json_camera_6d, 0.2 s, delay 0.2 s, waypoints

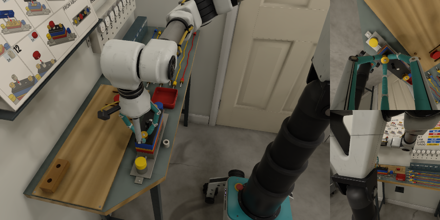R -65 75 699, 6 60 80, -6 -80 60, 20, tips 0 -16 198, 13 8 198, -15 8 199. Base. Camera 663, -3 -69 -72
{"arm": {"position": [-0.065, 0.075, 0.699], "rotation": [-0.996, 0.085, 0.011, -0.062, -0.798, 0.599], "gripper": 0.020, "thumb": [0.000, -0.016, 0.198], "index": [0.013, 0.008, 0.198], "middle": [-0.015, 0.008, 0.199]}, "base": [0.000, 0.000, 0.000]}

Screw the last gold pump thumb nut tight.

{"arm": {"position": [-0.064, 0.074, 0.697], "rotation": [-0.855, 0.448, -0.263, -0.516, -0.673, 0.530], "gripper": 0.027, "thumb": [0.000, -0.021, 0.198], "index": [0.017, 0.010, 0.199], "middle": [-0.019, 0.010, 0.199]}, "base": [0.000, 0.000, 0.000]}
